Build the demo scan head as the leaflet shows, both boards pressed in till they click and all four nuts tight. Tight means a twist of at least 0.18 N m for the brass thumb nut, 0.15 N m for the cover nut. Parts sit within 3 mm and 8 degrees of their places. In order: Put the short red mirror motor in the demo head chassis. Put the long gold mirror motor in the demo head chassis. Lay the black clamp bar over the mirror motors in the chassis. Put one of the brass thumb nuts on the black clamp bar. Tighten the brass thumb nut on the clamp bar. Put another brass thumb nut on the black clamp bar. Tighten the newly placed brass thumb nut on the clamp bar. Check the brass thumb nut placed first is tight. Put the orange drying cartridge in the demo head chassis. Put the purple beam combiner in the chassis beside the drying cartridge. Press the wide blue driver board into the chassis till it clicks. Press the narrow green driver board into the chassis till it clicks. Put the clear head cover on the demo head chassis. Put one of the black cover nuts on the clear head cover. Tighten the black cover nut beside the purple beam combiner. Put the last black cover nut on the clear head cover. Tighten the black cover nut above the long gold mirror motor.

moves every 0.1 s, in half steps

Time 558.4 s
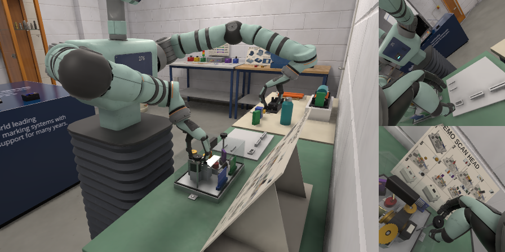C521 R505587407499600500583501445035t512515604i520563605m505563605e450519359 L582566479500600500598500479035t513485604i520437606m506437605e545500508

R496496500501406497500
R498496501502404499500
R502496499501418497500
R502494499501458497500
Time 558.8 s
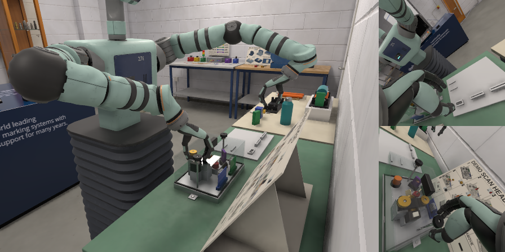C521 R505587407499600500600501509035t512515604i520563605m505563605e436516353 L581566479500600500598500479035t513485604i520437606m506437605e545500508

R500496500502488499500
hold
hold
hold
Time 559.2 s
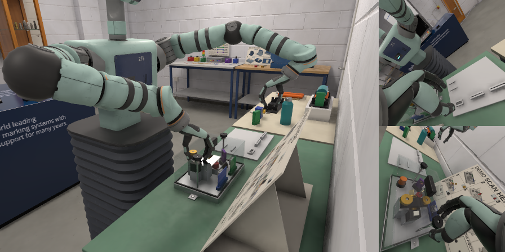C521 R505586407499600500599500514035t512515604i520563605m505563605e435516353 L581566479500600500598500479035t513485604i520437606m506437605e545500508

hold
hold
hold
R499496503
hold
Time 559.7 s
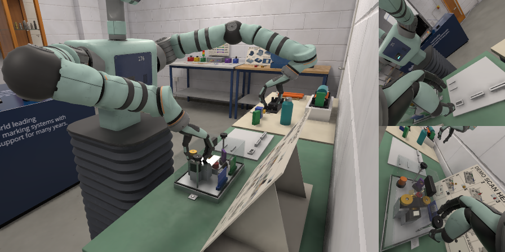C521 R505586407499600500599500514035t512515604i520563605m505563605e435516353 L581566479500600500598500479035t513485604i520437606m506437605e545500508

Rt500502500i500497500m500498500
Rt500505500i500494500m500495500
hold
Rt500505500i500494500m500495500
